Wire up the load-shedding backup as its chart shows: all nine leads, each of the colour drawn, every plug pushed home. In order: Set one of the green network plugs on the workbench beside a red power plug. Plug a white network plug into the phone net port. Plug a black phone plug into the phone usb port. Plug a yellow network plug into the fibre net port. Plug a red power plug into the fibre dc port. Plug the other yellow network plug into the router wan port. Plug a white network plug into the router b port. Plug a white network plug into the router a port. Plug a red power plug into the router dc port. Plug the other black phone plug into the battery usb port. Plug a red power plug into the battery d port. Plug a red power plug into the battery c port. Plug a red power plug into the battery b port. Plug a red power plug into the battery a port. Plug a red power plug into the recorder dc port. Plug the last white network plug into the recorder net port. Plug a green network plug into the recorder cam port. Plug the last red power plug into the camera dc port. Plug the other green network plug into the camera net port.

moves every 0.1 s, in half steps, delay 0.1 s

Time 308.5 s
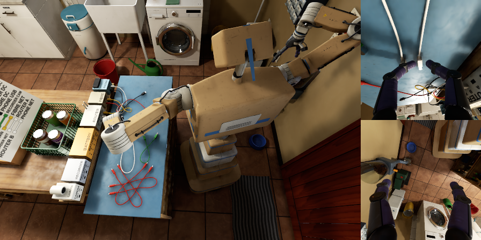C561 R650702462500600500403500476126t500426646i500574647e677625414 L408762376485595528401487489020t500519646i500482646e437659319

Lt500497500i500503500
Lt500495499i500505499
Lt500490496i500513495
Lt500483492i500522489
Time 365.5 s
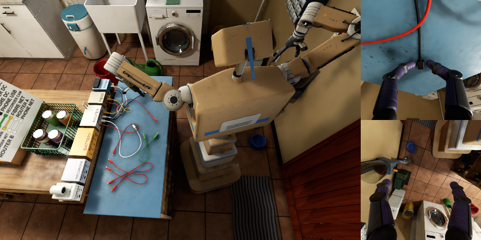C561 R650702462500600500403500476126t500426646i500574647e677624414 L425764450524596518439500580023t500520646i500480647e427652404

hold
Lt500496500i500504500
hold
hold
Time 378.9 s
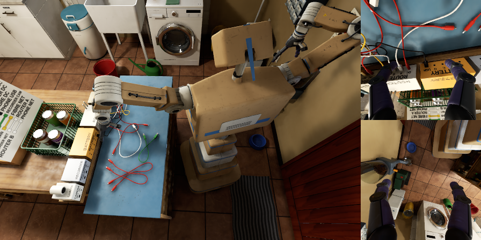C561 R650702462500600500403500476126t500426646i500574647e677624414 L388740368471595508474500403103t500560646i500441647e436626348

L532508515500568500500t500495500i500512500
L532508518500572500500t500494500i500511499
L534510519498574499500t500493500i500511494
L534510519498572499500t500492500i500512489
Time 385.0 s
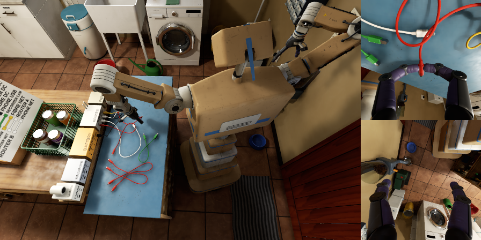C561 R650702462500600500403500476126t500426646i500574647e677624414 L429755393518597516432501573006t500512629i500490630e427633368

L481482510502422501500t500487491i500520486e510486482
L481482510500420500500e512486489
L482482508500422500500e512486492
L480484504501422498500e509488492
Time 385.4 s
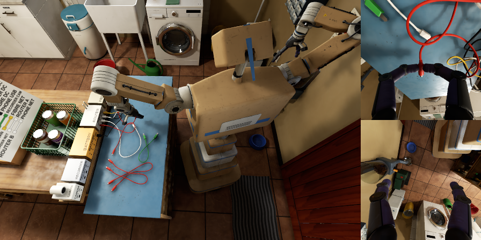C561 R650702462500600500403500476126t500426646i500574647e677624414 L424752396506597524403500524005t500511629i500490630e429630363

L476484497500420497500
L471488485501420493500
L466492472504422490500
L459498459506422487500
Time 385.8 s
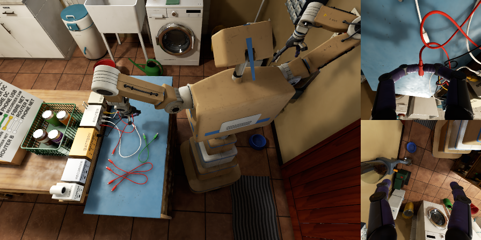C561 R650702462500600500403500476126t500426646i500574647e677624414 L418749394495597525406504466005t500511629i500490630e431628361

L457502449510424485500
L452504442515424486500
L452504439518424486500
L448506435520426486500e499520456
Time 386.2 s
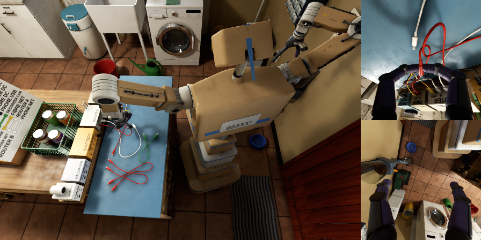C561 R650702462500600500403500476126t500426646i500574647e677624414 L408750384490595529441518422005t500511629i500490630e431630353

L442508430525430487500
L429514417534440485500
L423520411543456484500
L424524426546472487500
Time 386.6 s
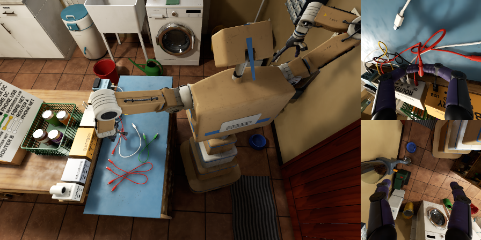C561 R650702462500600500403499476126t500426646i500574647e677624414 L394753369485589543486541410005t500511629i500490630e431637342

L430526449542484492500e489618443
L443522474532492496500e492610461
L458514493521498500500e505584464
L476506500513500501500t500489493i500519487e512550474
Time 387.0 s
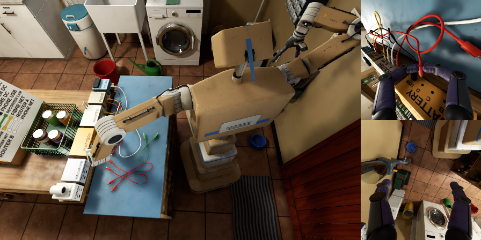C561 R650702462500600500403500476126t500426646i500574647e677625414 L380758360485575565498565424005t500511629i500490630e428661329

Lt500492495i500514491
Lt500495498i500509495
hold
Lt500495497
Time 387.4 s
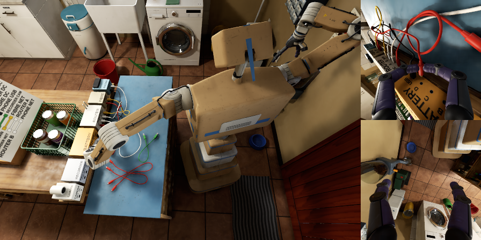C561 R650702462500600500403500476126t500426646i500574647e677625414 L378758360485572568498568427006t500512630i500490630e430667325

Lt500494496
hold
hold
L502498501
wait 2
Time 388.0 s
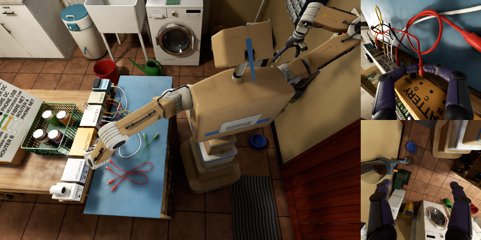C561 R650702462500600500403500476126t500426646i500574647e677624414 L378758360485572568498568427006t500513630i500490630e430667325

L503496500
hold
hold
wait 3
L500496497500502500500
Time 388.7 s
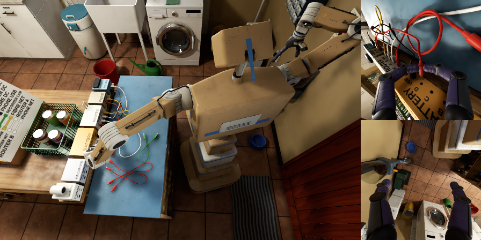C561 R650702462500600500403500476126t500426646i500574647e677624414 L378758361485572568498568427006t500513630i500490630e430667325

L495492496500506497500
L493490496500510494500
L493490496501510493500
L491494498500506494500
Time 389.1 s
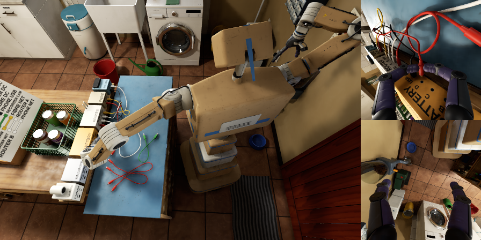C561 R650702462500600500403500476126t500426646i500574647e677624414 L377757360490573568496568427006t500513630i500490630e429669326

L490496499
L492496501
L492498501
L493498499
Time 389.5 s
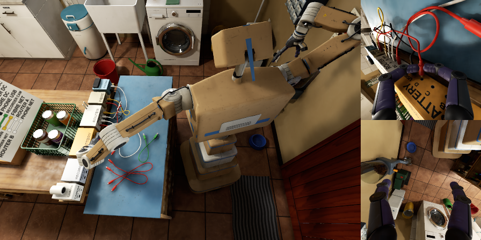C561 R650702462500600500403500476126t500426646i500574647e677624414 L375757360493573568496568427006t500513630i500490630e429672326

L494496500
L494496500t500493495i500508496
L494496500
L496498499
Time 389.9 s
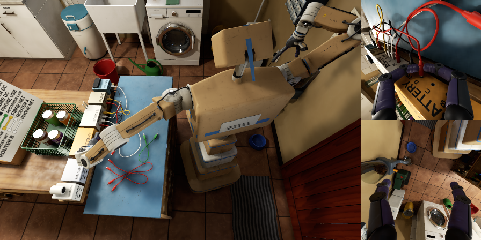C561 R650702462500600500403500476126t500426646i500574647e677624414 L373757360493573568496568427006t500512630i500490630e429673326

L496498499t500492495i500510495e502502494
L496496499e504500495
L496494499t500493496e500500497
L494494498t500492495i500513493
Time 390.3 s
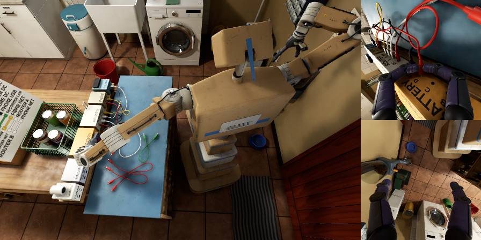C561 R650702462500600500403500476126t500426646i500574647e677624414 L372757360493573568496568427005t500512629i500490630e429674326

L494496500t500490494i500515491
L494498500t500489493i500518489
L493498502t500487491i500520487
L492496501t500486490i500522485
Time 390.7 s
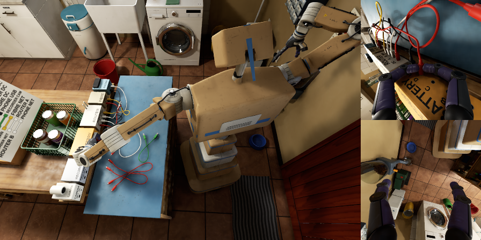C561 R650702462500600500403500476126t500426646i500574647e677624414 L371757360493573568496568427005t500511629i500490630e429675326

L490496499
L490498499
L489498501500500503500
L489496501
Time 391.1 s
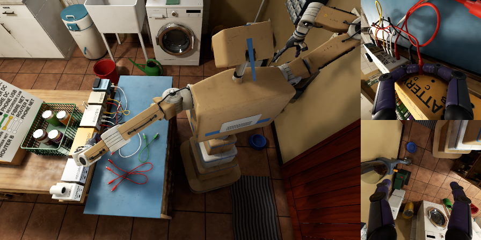C561 R650702462500600500403500476126t500426646i500574647e677624414 L370757360493573568496568427005t500511629i500490630e429675326

L489496501
hold
hold
hold
L496496499t500490494i500515491
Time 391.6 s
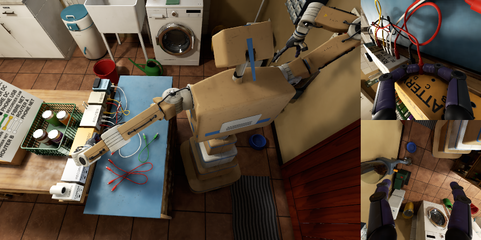C561 R650702462500600500403500476126t500426646i500574647e677624414 L370757360493573568496568427005t500512629i500490630e428676327

L498496499t500498499i500504498
L501494496t500502500i500499500
L504490493t500504500i500496500
L513476482494500500500t500507500i500493500
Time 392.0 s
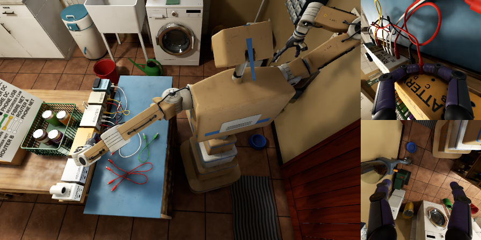C561 R650702462500600500403500476126t500426646i500574647e677624414 L370757360492573568495568427006t500512630i500489631e429675326

L520464475486500501500t500502500i500497500e513434488
L526460480472500502500t500503500i500495500e511404499
L528466495460502503500e506390524
L530472505454502504500t500503500i500497500e504392541
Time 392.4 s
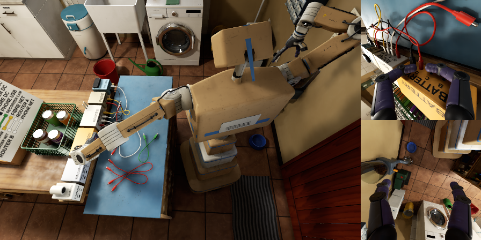C561 R650702462500600500403500476126t500426646i500574647e677624414 L373751355491580560495560420016t500517630i500484631e431662325

L534468506442500505500e507390559
L541464504431496503500e507392580
L545474500436476503500e504418578
L544492496452454503500
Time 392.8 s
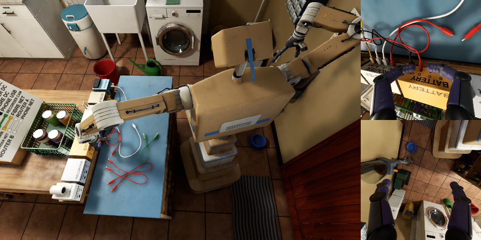C561 R650702462500600500403500476126t500426646i500574647e677624414 L380746355488597522495522403021t500520630i500482631e432639337

L538510490473434503500
L529522485490424505500
L527528484496420507500
L527526487496422507500
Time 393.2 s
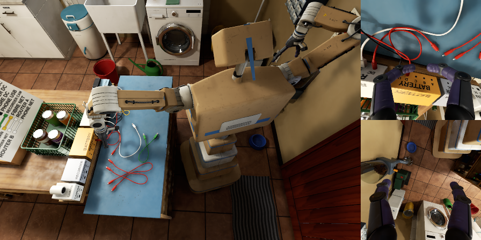C561 R650702462500600500403500476126t500426646i500574647e677624414 L387747353483598493537500407022t500520630i500482631e432634344

L525522490495430506500
L521518492496440505500
L517514493497454503500
L511508494497468503500
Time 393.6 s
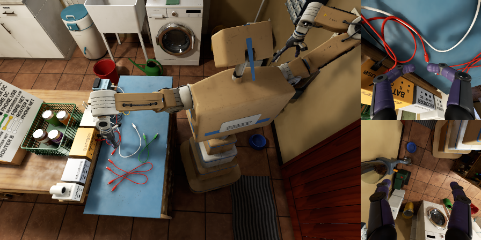C561 R650702462500600500403500476126t500426646i500574647e677624414 L392753350486597481578500437022t500520630i500482631e428639345

L507504495499484502500
hold
hold
hold
